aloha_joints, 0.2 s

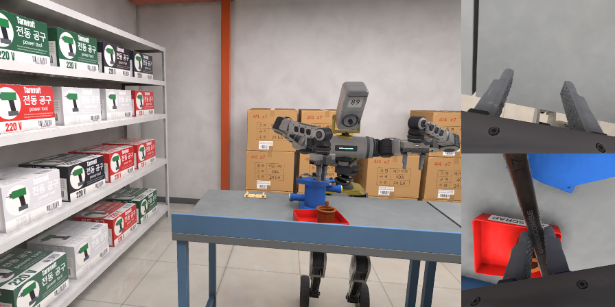R joints 121 28 -115 83 -62 85 11, 493 -148 1015, 0 0 -100, -59 81 0, 16. L joints 113 63 -83 114 111 -110 -121, 358 271 1066, 0 0 -100, 7 -100 0, 60. Torso joints 354. Base. Camera 2009 -240 1384, -96 -21 -17, -22 98 1
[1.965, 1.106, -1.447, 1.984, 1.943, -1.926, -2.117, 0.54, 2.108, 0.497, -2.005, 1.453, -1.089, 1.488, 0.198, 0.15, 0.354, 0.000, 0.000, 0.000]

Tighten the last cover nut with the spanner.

[1.965, 1.107, -1.447, 1.985, 1.943, -1.926, -2.117, 0.54, 2.083, 0.503, -2.014, 1.473, -1.110, 1.456, 0.211, 0.00, 0.354, 0.000, 0.000, -0.001]
